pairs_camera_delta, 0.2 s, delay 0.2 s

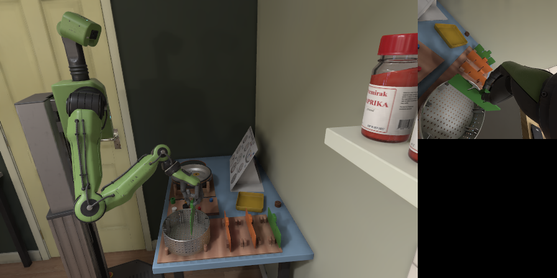R -67 244 918, 4 99 11, 100 -4 -3, 7, tips 16 38 125, 22 59 124, 4 59 123, -10 40 66. Base. Camera 720, -5 -94 -35

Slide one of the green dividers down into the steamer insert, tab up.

position x=+2 y=+4 z=+0 rotation rx=+0.3 ry=-0.3 rz=-0.6 grip=-7 thumb thumb_x=+1 thumb_y=+19 thumb_z=-7 index index_x=-1 index_y=-8 index_z=-3 middle middle_x=+0 middle_y=-8 middle_z=-4 ring ring_x=+0 ring_y=+0 ring_z=+0 | base forward=+0 left=+0 turn_left=+0.0
